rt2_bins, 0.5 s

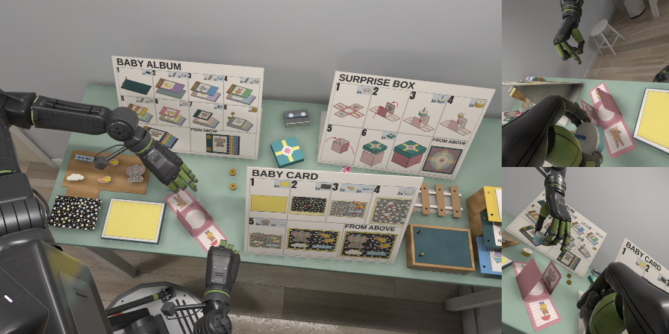R 365 65 113, 23 45 -86, 52 69 50, 0, tips 21 44 80, 18 45 123, 6 44 75, -10 40 66, -22 38 59. L 335 300 120, 11 3 -99, -33 94 -1, 45, tips 18 -16 125, 22 -75 126, 4 -76 126, -13 -115 119, -30 -107 101. Base. Camera 328 -180 1147, 20 37 -91, 88 -47 0

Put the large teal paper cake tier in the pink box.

0 128 128 128 128 128 128 255 128 128 128 128 128 128 128 128 128 128 128 128 128 128 128 128 121 125 128 128 128 176 128 128 128 128 128 128 128 128 128 128 128 128 128 128 128 128 128 128
